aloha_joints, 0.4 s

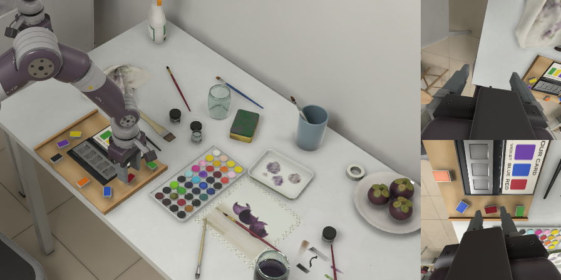R joints 33 28 20 101 0 31 -128, 381 -401 47, 0 0 -100, 100 9 0, 41. L joints -21 28 14 84 0 55 21, 477 26 147, 0 0 -100, 0 -100 0, 94. Torso joints 590. Base. Camera -373 -1198 1385, 54 39 -74, 62 -78 4
[-0.372, 0.484, 0.239, 1.464, 0.000, 0.955, 0.372, 1.00, 0.582, 0.481, 0.350, 1.767, -0.004, 0.546, -2.238, 0.44, 0.590, 0.000, 0.000, 0.000]

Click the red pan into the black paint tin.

[-0.372, 0.484, 0.239, 1.464, 0.000, 0.955, 0.372, 1.00, 0.582, 0.499, 0.362, 1.762, -0.004, 0.520, -2.238, 0.44, 0.590, 0.000, 0.000, 0.000]
